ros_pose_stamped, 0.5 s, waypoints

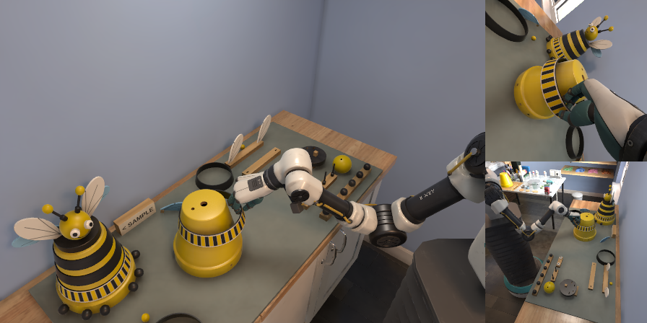R 536 -324 174, 20 -31 -93, 96 26 12, 5, tips 15 38 125, 24 57 125, 6 58 125, -10 43 56, -22 42 51. Base. Camera 523 390 928, 1 -77 -63, -100 -1 -1
pose: {position: {x: 0.5365, y: -0.3238, z: 0.1741}, orientation: {x: 0.606, y: 0.773, z: -0.060, w: 0.179}}
gripper: {position: 0.0045}
thumb: {thumb_x: 0.0153, thumb_y: 0.0381, thumb_z: 0.1248}
index: {index_x: 0.0243, index_y: 0.0573, index_z: 0.1253}
middle: {middle_x: 0.0061, middle_y: 0.0579, middle_z: 0.1253}
ring: {ring_x: -0.0099, ring_y: 0.0430, ring_z: 0.0562}
little: {little_x: -0.0219, little_y: 0.0416, little_z: 0.0509}
base: {forward: 0.0000, left: 0.0000, turn_left: 0.000}

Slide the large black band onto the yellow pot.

pose: {position: {x: 0.5421, y: -0.3228, z: 0.2181}, orientation: {x: 0.606, y: 0.773, z: -0.059, w: 0.179}}
gripper: {position: 0.0152}
thumb: {thumb_x: 0.0153, thumb_y: 0.0310, thumb_z: 0.1248}
index: {index_x: 0.0234, index_y: 0.0612, index_z: 0.1254}
middle: {middle_x: 0.0063, middle_y: 0.0617, middle_z: 0.1253}
ring: {ring_x: -0.0099, ring_y: 0.0404, ring_z: 0.0643}
little: {little_x: -0.0218, little_y: 0.0398, little_z: 0.0580}
